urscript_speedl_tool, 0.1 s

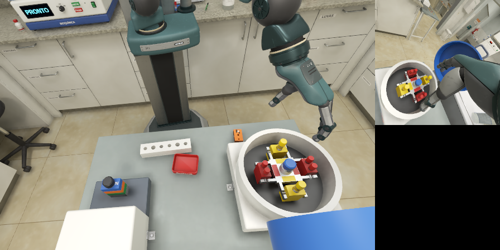R 213 346 264, -1 100 -2, 59 -1 -81, 96, tips 15 -12 123, 24 106 124, 7 106 126. Base. Camera 669, -7 80 60, 100 8 0

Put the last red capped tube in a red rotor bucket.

speedl(in_tool([0.007, 0.003, 0.008, -0.03, 0.04, 0.09]), a=5)
rq_move(0)
set_thumb([0.000, 0.000, 0.000])
set_index([0.000, 0.000, 0.000])
set_middle([0.000, 0.000, 0.000])
set_base([0.000, 0.000, 0.00])
